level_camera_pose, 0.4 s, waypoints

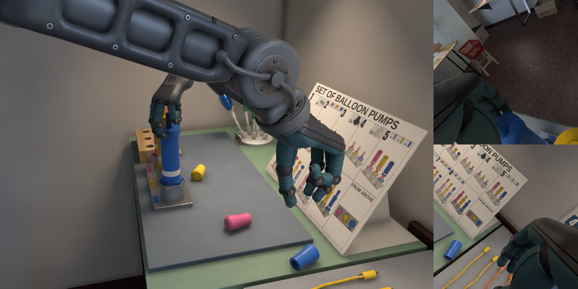R 120 275 473, -1 100 0, 86 1 52, 26, tips 15 26 125, 24 67 126, 6 68 125, -10 40 66. L -118 314 849, 1 100 0, 47 0 88, 45, tips 16 -16 124, 24 -75 125, 6 -76 125, -10 -42 56. Base. Camera 1285, 0 38 92, 100 1 0
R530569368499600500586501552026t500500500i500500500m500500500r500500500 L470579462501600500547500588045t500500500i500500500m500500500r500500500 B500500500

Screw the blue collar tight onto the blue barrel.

R530569368499600500585501552026 L470579462501600500592500539030t500479496i499509498m500509497
